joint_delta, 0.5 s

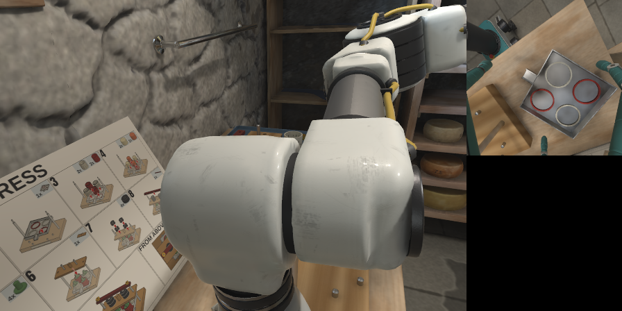R joints 76 -17 -92 70 82 -90 62, 458 278 53, -11 -5 -99, 90 42 -12, 175, tips 0 -119 185, 103 59 184, -103 59 184. Torso joints 381. Base. Camera 432 450 453, 31 -85 -43, -95 -31 -6

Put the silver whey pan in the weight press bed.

R472498480479479523487500t500506504i495498504m504498504 B500500500
